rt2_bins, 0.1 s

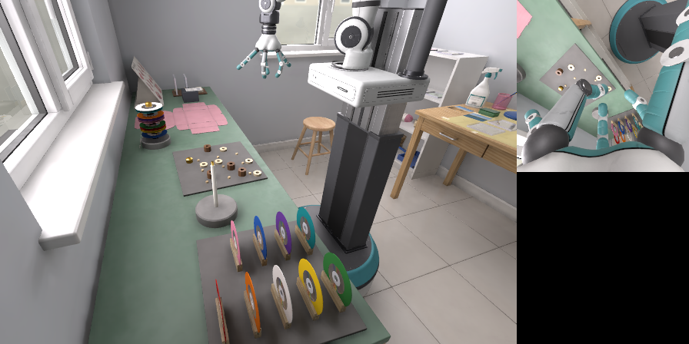R 288 -237 359, 0 0 -100, 0 100 0, 48, tips 0 1 141, 118 -38 124, 28 38 147, -28 38 147, -118 -38 124. Base. Camera 720 864 606, -29 -79 -54, -94 33 2

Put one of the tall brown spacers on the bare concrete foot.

0 128 128 121 128 128 128 178 128 128 128 128 128 128 128 128 128 128 128 128 128 128 128 128 128 128
